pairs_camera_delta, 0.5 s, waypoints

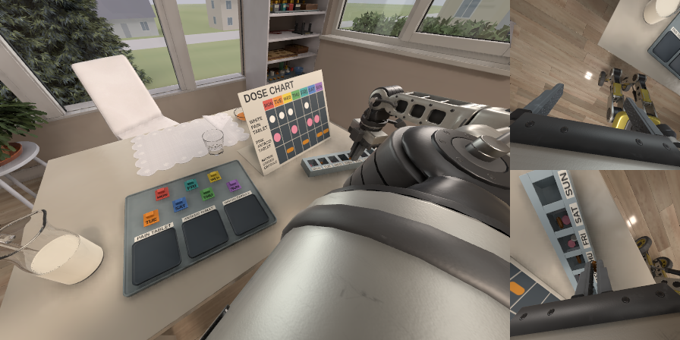R 359 -51 617, 0 70 71, 19 70 -69, 8. L -360 239 -56, 0 70 72, 67 -53 52, 110. Base. Head -48 46. Camera 1234, 0 -70 -72

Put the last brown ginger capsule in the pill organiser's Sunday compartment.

R: position x=+101 y=-38 z=+45 rotation rx=+0.3 ry=+0.1 rz=-0.4 grip=-1 | L: position x=+0 y=+0 z=+0 | base forward=+0 left=+0 turn_left=+0.0
